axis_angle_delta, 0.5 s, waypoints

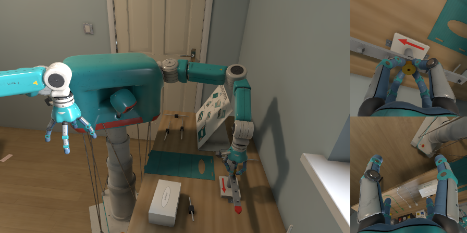R 337 -199 331, -1 0 -100, 20 98 0, 126, tips 0 -73 123, 72 0 123, 0 72 123, -72 0 123. L 476 407 108, -1 0 -100, -79 -61 0, 22, tips 0 18 122, 18 0 122, 0 -17 123, -18 0 123. Base. Camera 1049 -148 780, -79 37 -49, 39 92 5

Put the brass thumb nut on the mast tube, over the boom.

right position: 0.0 0.0 0.0
left position: 0.0 -0.2 -0.2; rotation: -0.01 0.00 -1.00 57.6; gripper: 0.7; thumb: 0.1 -1.1 -0.6; index: -1.2 0.1 -0.5; middle: 0.5 1.8 -0.9; ring: 1.4 0.1 -0.7
base: 0.0 0.0 0.0
